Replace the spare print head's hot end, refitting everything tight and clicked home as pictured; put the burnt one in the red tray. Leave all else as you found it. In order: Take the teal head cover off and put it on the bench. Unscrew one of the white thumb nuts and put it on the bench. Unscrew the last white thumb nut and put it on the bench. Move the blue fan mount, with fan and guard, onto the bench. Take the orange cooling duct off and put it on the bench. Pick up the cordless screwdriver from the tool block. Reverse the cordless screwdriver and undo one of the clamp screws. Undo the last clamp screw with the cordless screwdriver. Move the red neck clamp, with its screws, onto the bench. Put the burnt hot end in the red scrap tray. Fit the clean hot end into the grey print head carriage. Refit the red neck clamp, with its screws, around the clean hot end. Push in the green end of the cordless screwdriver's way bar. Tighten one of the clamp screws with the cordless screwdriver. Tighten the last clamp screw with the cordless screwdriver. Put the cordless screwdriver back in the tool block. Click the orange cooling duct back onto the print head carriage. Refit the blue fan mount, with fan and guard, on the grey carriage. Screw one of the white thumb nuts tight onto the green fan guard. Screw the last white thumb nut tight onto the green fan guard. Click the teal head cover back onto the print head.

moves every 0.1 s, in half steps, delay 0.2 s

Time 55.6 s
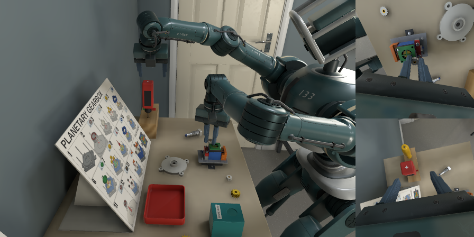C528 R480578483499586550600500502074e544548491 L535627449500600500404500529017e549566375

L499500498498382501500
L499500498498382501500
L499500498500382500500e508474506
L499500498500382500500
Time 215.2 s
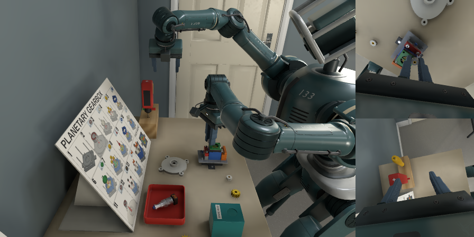C528 R492576491500587550600500500070e551535509 L535628449500600500469500595017e547575375

L501500502502616499500
L498500501500614500500
L498500501500606500500
L501500502500566500500
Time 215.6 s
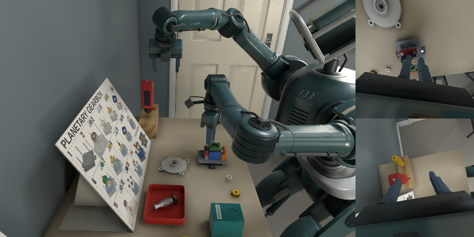C528 R492576491500587550600500500070e551535509 L535628449500600500551500586018e546578375

L503500500500524500500
hold
hold
L501500502500528500500
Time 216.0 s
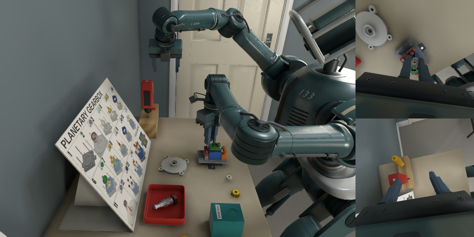C528 R492576491500587550600500500070e551535509 L535628449500600500580500560018e546579375

L501500502500550500500
L501500502500538500500
hold
hold
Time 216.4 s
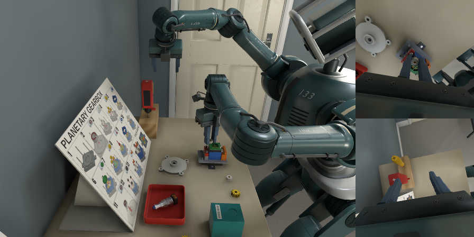C528 R492576491500587550600500500070e551535509 L535628449500600500591500541018e546579375

L501500502500502500510
hold
hold
hold
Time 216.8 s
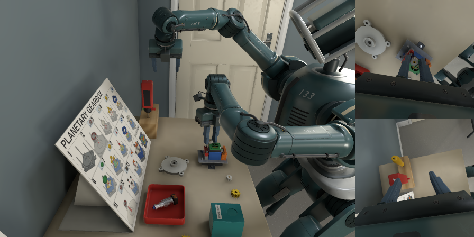C528 R492576491500587550600500500070e551535509 L535628449500600500592500538027e546579375

L499498498
L499490498
L499478498500498500500
L502474496500484500500
L505478491500464500500
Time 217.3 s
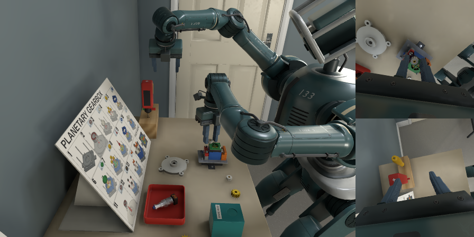C528 R492576491500587550600500500070e551535509 L535626449500600500592500538027e546579375

L510482478500438500500e509478479
L515486469500416500500
L516490466500402500500
L516494466500396500500
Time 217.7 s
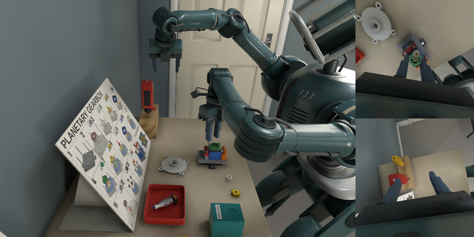C528 R492576491500587550600500500070e551535509 L536621446500600500573500568027e547575373

L515498469500394500500
L515500469500394500500
L514498470500396500500e517482467
L515498472500394500500e518480469
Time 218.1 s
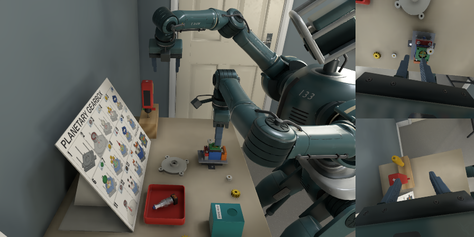C528 R492576491500587550600500500070e551536509 L540620438500600500503500600027e550572365

L515502472500394500500e518484472
L514504473500394500500e518488472
L511504473500396500500e518488475
L512506474500396500500e519488473
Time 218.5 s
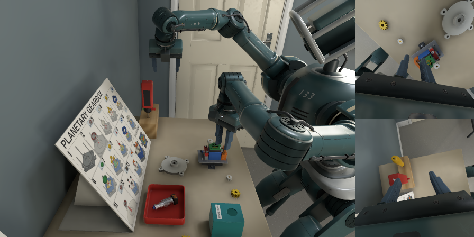C528 R492576491500587550600500500070e551535509 L543620432500600500430500571027e554569358

L514512473500394500500e519490473
L512516474500394500500e518492477
L512518477500396500500
L512522480500394500500
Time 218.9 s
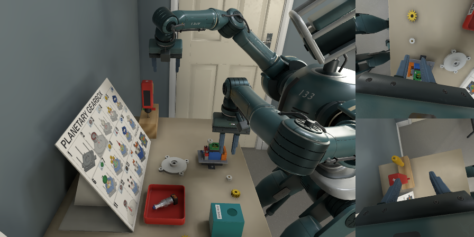C528 R492576491500587550600500500070e551535509 L546623426500600500400500499027e558566352

L509528482500394500500
L507532484500396500500
L505534488499402498500e506496492
L505534493499410498500e502498499
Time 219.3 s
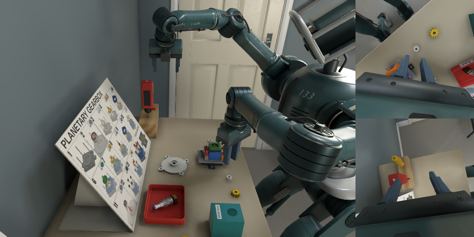C528 R492576491500587550600500500070e551535509 L548628422500600500431500428027e561566348

L502530496498428501500
L500526497498444501500
L500520500500464500500
L500516500500484500500
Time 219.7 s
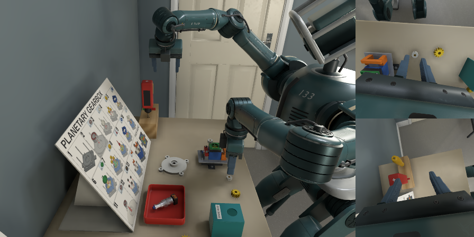C528 R492576491500587550600500500070e551536509 L548635420500600500486500401027e562567347

L500510500500494500500
hold
hold
L500506500
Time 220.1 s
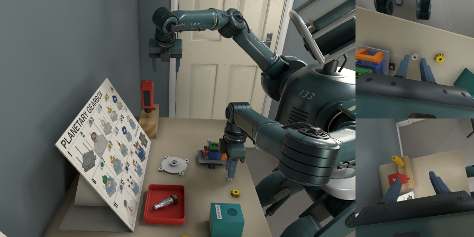C528 R492576491500587550600500500070e551535509 L548638420500600500499500400027e561568347

L500514500
L500522500
L500524500
L500520500
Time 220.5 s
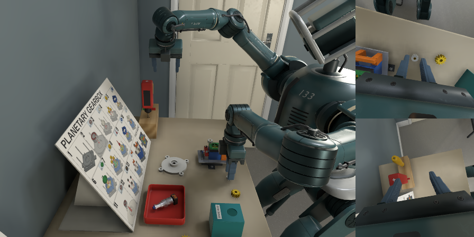C528 R492576491500587550600500500070e551535509 L548640420500600500498500400027e561569347

L500512500
hold
hold
L500500500
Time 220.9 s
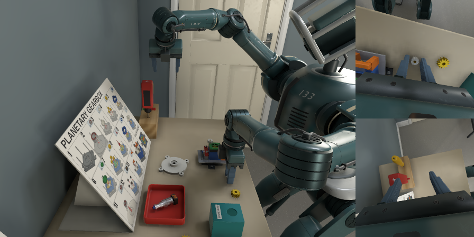C528 R492576491500587550600500500070e551535509 L548644420500600500498500400027e560571348

hold
L500500500500500500487
hold
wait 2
L500498500
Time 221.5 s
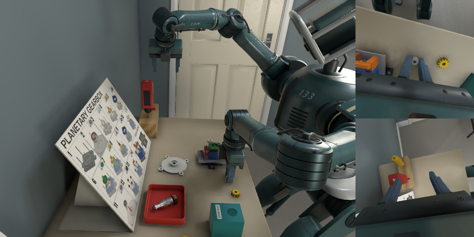C528 R492576491500587550600500500070e551535509 L548644420500600500498500400018e560571348

L500490500500500500495
L500476500500498500500
L500456500500484500500
L500440503500466500500
L495428512500440500500e509450511
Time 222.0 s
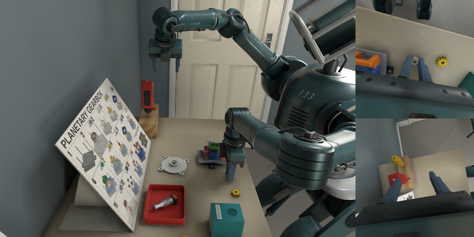C528 R492576491500587550600500500070e551535509 L548641420500600500499500400018e561570347

L491424523500418500500
L488436542500408500500
L484458555500410500500
L482480562500418500500
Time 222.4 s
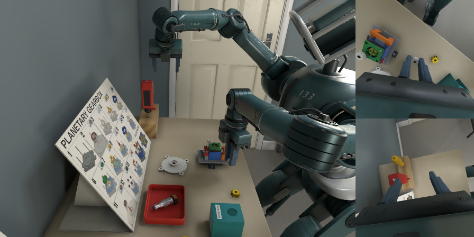C528 R492576491500587550600500500070e551536509 L548626423500600500541500409018e562560349

L482498562500428500500
L486512551500444500500
L490518537500460500500
L494518521501478502500
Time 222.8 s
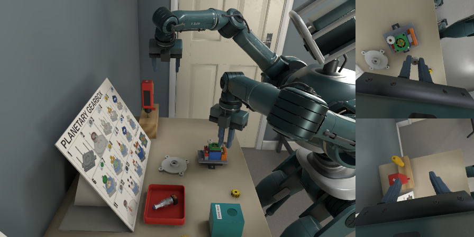C528 R492576491500587550600500500070e551536509 L544621436500600500587500450018e558554363

L498514507
L500508500
L499502498500500500500
L500500500
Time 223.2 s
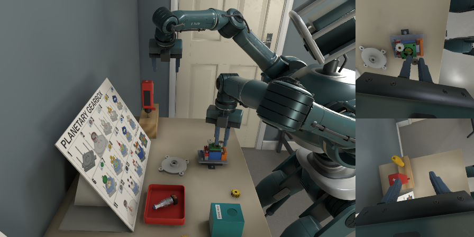C528 R492576491500587550600500500070e551536509 L543624441500600500595500468018e555554368

hold
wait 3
L499504498
L499508498
L500508500
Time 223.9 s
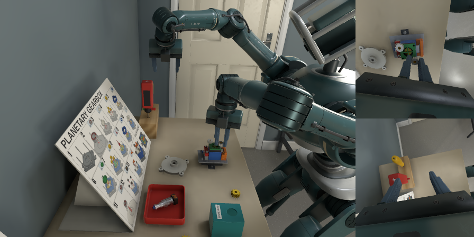C528 R492576491500587550600500500070e551536509 L543625441500600500595500468018e555554368

L502508499
L502508499
L500506500500508500500
L500504500499548498500e496506501
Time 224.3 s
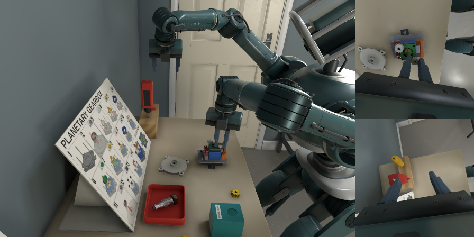C528 R492576491500587550600500500070e551536509 L543626441500600500595500468018e555555368

L500504500499590498500
L500504500500610500500
L500504500500614500500
L502504499500616500500
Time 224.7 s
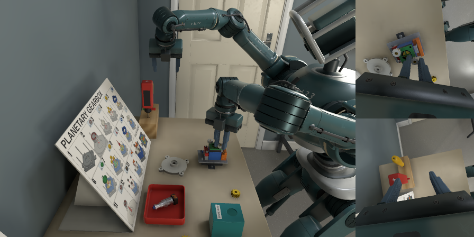C528 R492576491500587550600500500070e551535509 L543627441500600500578500437018e554556368

L502504499500616500500
L502504499499616498500
L502504499499614498500
L502504499499614498500e496516498
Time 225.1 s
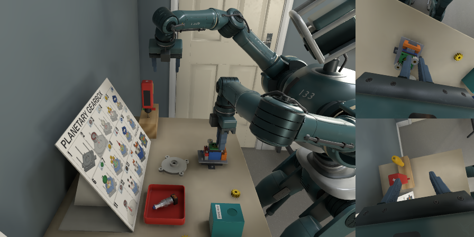C528 R492576491500587550600500500070e551535509 L543627441500600500503500400018e552562367

L502504499499614498500
L502504499499616498500
L502504499499616498500
L502504499499616498500
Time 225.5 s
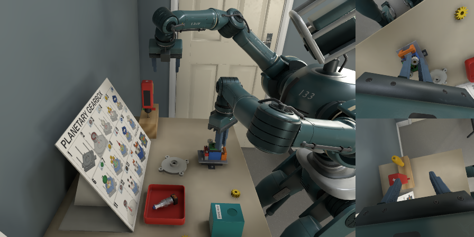C528 R492576491500587550600500500070e551535509 L543627441500600500426500433018e551566366

L502504499500616497500
L502504499500616497500e497514500
L502504499500616500500
L502504499500616500500
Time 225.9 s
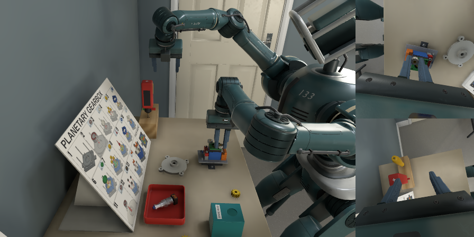C528 R492576491500587550600500500070e551535509 L543627441500600500401500513018e550570366

L502504499499616498500
L502504499499614498500
L502504499499616498500
L502504499499616498500
